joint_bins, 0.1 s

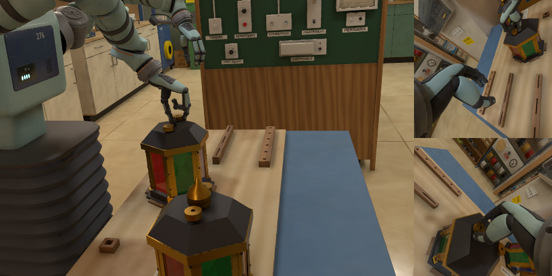R joints 116 26 -105 111 -139 81 -84, 426 41 201, 0 -1 -100, 100 0 0, 11, tips 11 23 105, 14 55 106, 5 38 58. L joints 62 107 -57 126 119 -51 11, 406 312 289, 0 0 -100, -79 61 0, 34, tips 13 -16 104, 20 -62 105, 6 -62 105. Torso joints 290. Base. Camera 720 -859 491, -23 91 -35, 97 21 -8

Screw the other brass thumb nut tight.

128 128 128 128 128 128 128 0 127 125 129 127 130 129 128 128 128 128 128 128 128 128 128 128 107 128 128 128 128 128 128 128 128 128 128 128 128 128
